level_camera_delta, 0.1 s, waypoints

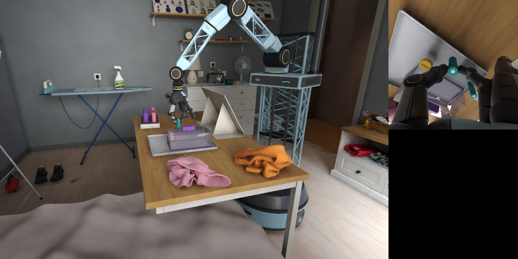R -99 356 1317, 0 100 0, 66 1 75, 19, tips 0 -23 175, 30 106 172, 0 19 177, -30 106 171. Base. Camera 1223, 0 30 95, 100 0 0

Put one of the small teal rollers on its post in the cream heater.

R463453546500500500486t500512496i500502499m500482493r500493504 B500500500
